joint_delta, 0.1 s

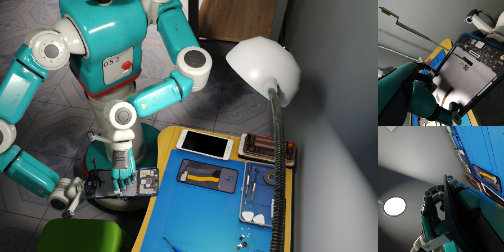R joints 41 63 -72 87 38 69 -162, 368 -175 166, 29 38 88, 52 71 -47, 20, tips 35 69 49, 17 95 63, 2 102 66, -13 96 62, -27 81 54. L joints 93 -7 -92 88 41 -70 66, 367 -162 128, 3 -2 -100, -81 58 -4, 31, tips 11 -3 72, 10 -59 73, 4 -29 49, -6 -27 44, -14 -25 39. Torso joints 54. Camera 756 -271 782, -50 39 -77, 62 79 0

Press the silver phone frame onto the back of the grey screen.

R502504502510504495500497t502499501i500497504m499496504r500497504l499498503 L503501504502507495495490t500491500i502510499m500500500r500500499l501500500
